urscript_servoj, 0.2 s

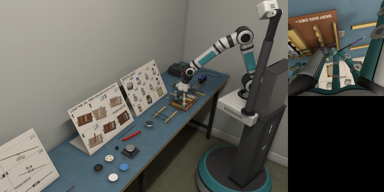R joints -46 14 121 -3 31 4, 405 355 78, 17 14 -97, 70 68 22, 7, tips 0 -6 146, 116 -38 125, 9 12 148, -8 11 148, -109 -35 131. Torso joints 587. Base. Camera -687 1547 1105, 66 -52 -53, -61 -79 1
servoj([-0.8098, 0.2530, 2.1123, -0.0477, 0.5495, 0.0749])
rq_move(244)
set_thumb([0.000, -0.006, 0.146])
set_index([0.116, -0.038, 0.125])
set_middle([0.009, 0.012, 0.148])
set_ring([-0.008, 0.011, 0.148])
set_little([-0.109, -0.035, 0.131])
set_torso([0.587])
set_base([0.000, 0.000, 0.0000])

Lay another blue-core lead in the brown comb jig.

servoj([-0.7774, 0.2033, 2.1803, -0.1487, 0.5306, 0.3867])
rq_move(255)
set_thumb([0.000, -0.002, 0.145])
set_middle([0.007, 0.010, 0.147])
set_ring([-0.007, 0.009, 0.146])
set_little([-0.111, -0.036, 0.130])
set_base([0.000, 0.000, -0.0001])
